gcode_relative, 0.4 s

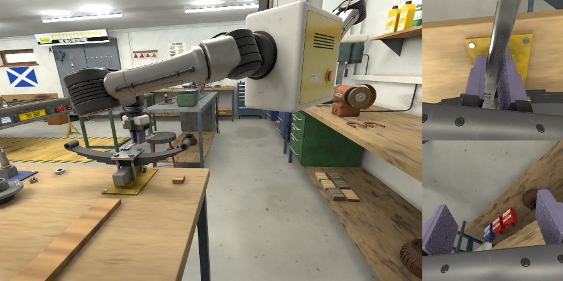R 275 -415 336, 0 0 -100, 0 -100 0, 94. L 475 350 128, 0 0 -100, -92 -40 0, 18. Base. Camera -347 710 383, 70 -65 -30, -69 -72 -4

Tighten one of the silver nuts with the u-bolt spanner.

T2 G91 G1 X9.7 Y-4.5 Z12.5 A-0.3 B0.1 C3.3 S0.1
